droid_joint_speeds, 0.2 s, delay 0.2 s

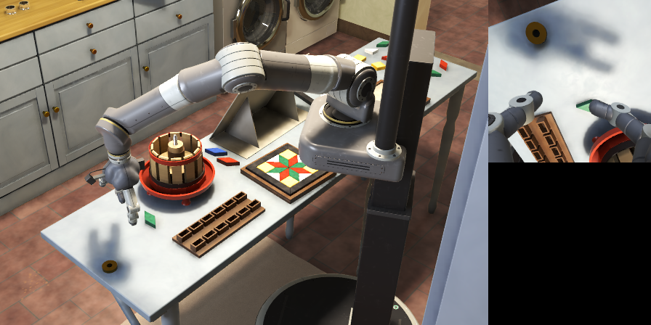R joints -54 64 -44 83 32 63 28, 624 277 915, 0 -2 -100, 67 -75 1, 62, tips 0 -50 175, 30 124 157, 0 36 163, -30 124 157. Torso joints 874. Base. Camera -70 1643 2147, 20 -79 -58, -97 -25 1

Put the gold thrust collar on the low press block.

[0.06, 0.47, 0.15, -0.74, -0.12, 0.11, -0.38, 0.70, 0.000, -0.008, 0.029, 0.000, 0.000, 0.000, 0.000, -0.013, -0.004, 0.000, 0.000, 0.000, 0.006, 0.000, 0.000, 0.00]
